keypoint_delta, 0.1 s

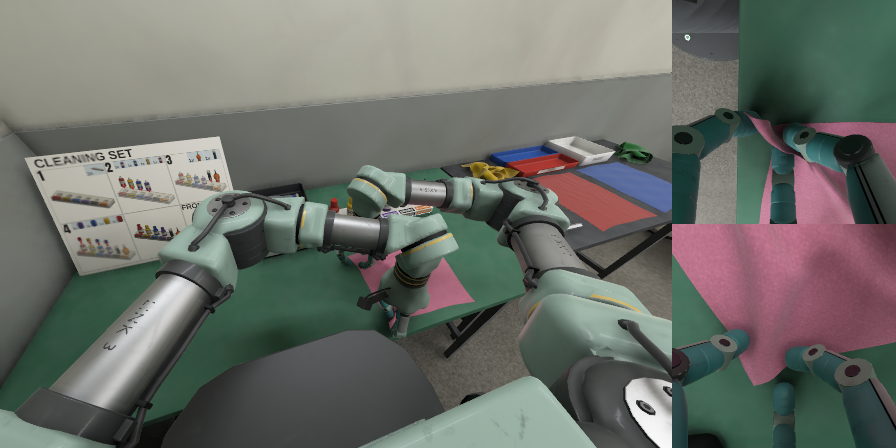R 63 491 376, -3 100 2, -41 1 -91, 35, tips 0 -38 147, 8 5 147, -25 14 146. L 129 491 226, -2 100 -2, -81 0 58, 15, tips 0 8 147, 25 -14 147, -8 -6 147. Base. Head -17 43. Camera 506, 0 68 73, 100 0 0

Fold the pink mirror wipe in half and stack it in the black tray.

R500504500497500494501499503t500509499i500499500m500500500 L500501500512500491488500508t500497498i500499500m505503498 B500500500 E500500
